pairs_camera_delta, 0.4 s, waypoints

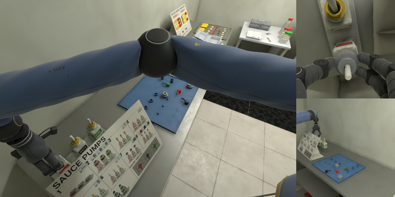R -382 248 564, 1 68 74, 69 53 -49, 38, tips 0 -30 176, 15 31 177, -15 30 178. Base. Camera 729, 1 -67 -74

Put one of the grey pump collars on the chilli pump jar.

position x=+2 y=-1 z=+2 rotation rx=+0.1 ry=+30.1 rz=+33.3 grip=-15 thumb thumb_x=+0 thumb_y=+11 thumb_z=-3 index index_x=+0 index_y=-9 index_z=-2 middle middle_x=+0 middle_y=-10 middle_z=-3 | base forward=+0 left=+0 turn_left=+0.0
